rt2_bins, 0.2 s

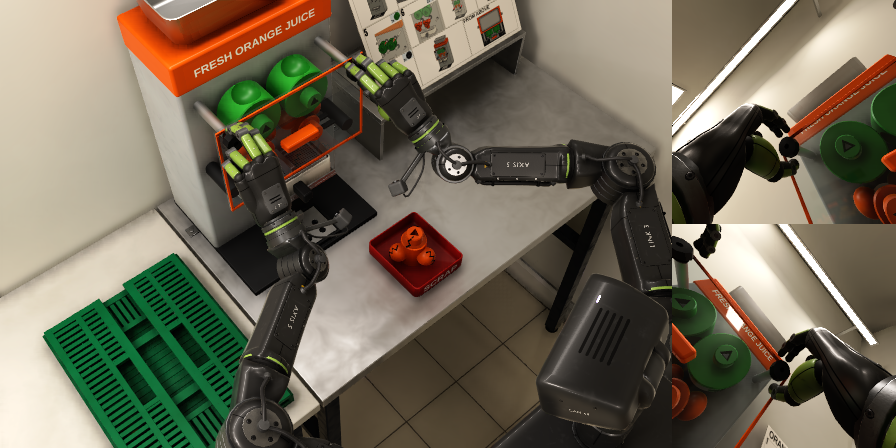R 687 -126 404, 100 0 1, -1 34 94, 45, tips 15 16 124, 24 77 126, 6 76 125, -10 40 66, -22 39 59. L 684 129 405, 100 0 0, 0 8 -100, 45, tips 15 -17 124, 24 -77 126, 7 -77 125, -10 -40 66, -21 -39 59. Base. Camera -80 509 1305, 48 -36 -80, -62 -78 -2

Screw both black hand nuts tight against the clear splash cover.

0 129 127 128 42 128 126 135 128 128 128 128 128 128 128 128 128 128 128 128 128 128 128 128 127 128 43 128 128 135 128 128 128 128 128 128 128 128 128 128 128 128 128 128 128 128 128 128
